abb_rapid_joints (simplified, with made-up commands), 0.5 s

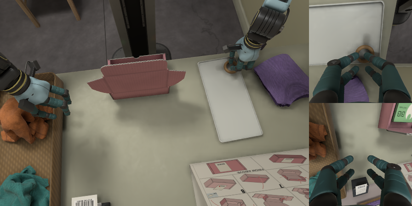R joints 93 68 -94 110 95 -71 -50, 482 -242 948, 17 26 -95, -4 97 25, 31, tips 18 -23 131, 19 24 131, -19 23 131, -19 -23 132. L joints 82 91 -103 124 78 -73 34, 346 370 834, 0 0 -100, -100 1 0, 9, tips 18 15 131, 19 -11 131, -19 -11 132, -19 19 131. Torso joints 672. Base. Camera 694 28 1507, -33 2 -94, 12 99 -2
T_ROB_R: MoveAbsJ [93.0,68.4,-93.9,110.3,95.4,-71.3,-50.0], v10, fine, tool0;
T_ROB_R: g_MoveTo 30.9;
T_ROB_R: Set_thumb [18.5,-23.4,131.0];
T_ROB_R: Set_index [18.6,23.7,131.3];
T_ROB_R: Set_middle [-18.6,23.5,131.2];
T_ROB_R: Set_ring [-18.6,-23.1,131.6];
T_ROB_L: MoveAbsJ [81.7,91.3,-102.6,124.1,77.9,-72.6,34.3], v10, fine, tool0;
T_ROB_L: g_MoveTo 9.1;
T_ROB_L: Set_thumb [18.3,14.6,131.4];
T_ROB_L: Set_index [18.6,-10.6,131.2];
T_ROB_L: Set_middle [-18.6,-10.7,131.5];
T_ROB_L: Set_ring [-18.6,19.0,131.4];
Set_torso [672.3];
Set_base [0.0,0.0,0.0];

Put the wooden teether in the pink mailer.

T_ROB_R: MoveAbsJ [93.0,68.4,-93.9,110.3,95.3,-71.2,-50.0], v10, fine, tool0;
T_ROB_R: g_MoveTo 30.8;
T_ROB_R: Set_thumb [18.5,-23.3,131.7];
T_ROB_R: Set_index [18.6,23.4,131.2];
T_ROB_R: Set_middle [-18.6,23.8,131.3];
T_ROB_R: Set_ring [-18.6,-23.2,131.6];
T_ROB_L: MoveAbsJ [77.1,89.7,-105.6,123.1,73.2,-66.4,36.6], v80, fine, tool0;
T_ROB_L: g_MoveTo 66.0;
T_ROB_L: Set_thumb [18.3,40.9,131.6];
T_ROB_L: Set_index [18.6,-41.6,131.2];
T_ROB_L: Set_middle [-18.6,-41.5,130.9];
T_ROB_L: Set_ring [-18.6,41.4,131.3];
Set_base [-0.2,-0.1,0.0];
